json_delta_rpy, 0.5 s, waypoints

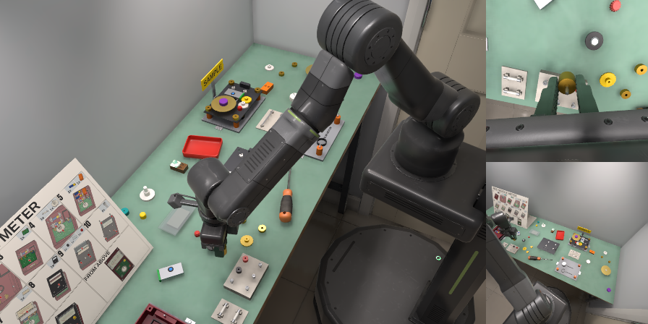R 317 523 93, 0 1 -100, 48 -88 -1, 22. Base. Camera -84 889 947, 45 -51 -73, -79 -61 -5

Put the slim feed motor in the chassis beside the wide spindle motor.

{"arm": {"position": {"x": 10.3, "y": -190.6, "z": 0.1}, "rotation": {"roll": -0.4, "pitch": 0.0, "yaw": 0.0}, "grip": 0.15}, "base": {"forward": -0.1, "left": 0.2, "turn_left": 0.0}}
